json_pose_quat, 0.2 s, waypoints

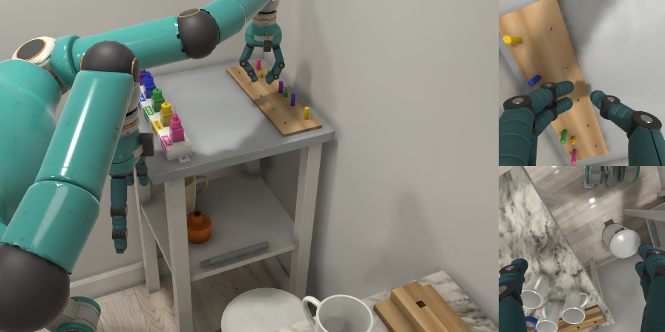R 331 -184 241, 0 0 -100, 0 100 0, 126, tips 0 -75 146, 12 74 147, -12 74 147. L 544 486 102, 0 -1 -100, -100 -6 0, 20, tips 0 19 145, 12 -18 146, -12 -18 147. Base. Camera 504 -875 847, 1 80 -60, 100 0 2
{"right": {"position": [0.331, -0.184, 0.241], "rotation": [0.001, 0.000, 1.000, 0.001], "gripper": 0.126, "thumb": [0.000, -0.075, 0.146], "index": [0.012, 0.074, 0.147], "middle": [-0.012, 0.074, 0.147]}, "left": {"position": [0.544, 0.486, 0.102], "rotation": [0.006, 0.729, -0.684, 0.004], "gripper": 0.020, "thumb": [0.000, 0.019, 0.145], "index": [0.012, -0.018, 0.146], "middle": [-0.012, -0.018, 0.147]}, "base": [0.000, 0.000, 0.000]}

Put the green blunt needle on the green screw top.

{"right": {"rotation": [0.000, 0.000, 1.000, 0.000]}, "left": {"position": [0.579, 0.518, 0.090], "rotation": [0.002, 0.705, -0.709, 0.006], "middle": [-0.012, -0.019, 0.147]}}
